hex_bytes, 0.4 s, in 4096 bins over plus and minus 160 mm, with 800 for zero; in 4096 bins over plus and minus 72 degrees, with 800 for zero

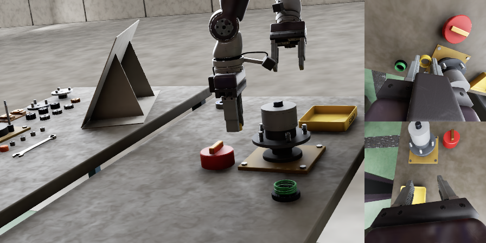R 248 333 1631, -17 77 -62, -96 0 27, 60. L 72 388 1317, 0 100 1, 31 -1 95, 30. Base. Camera 520, -3 27 96, 99 12 0

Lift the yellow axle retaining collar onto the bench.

8018058038008008005C984477FBCB800800800CA9800800800
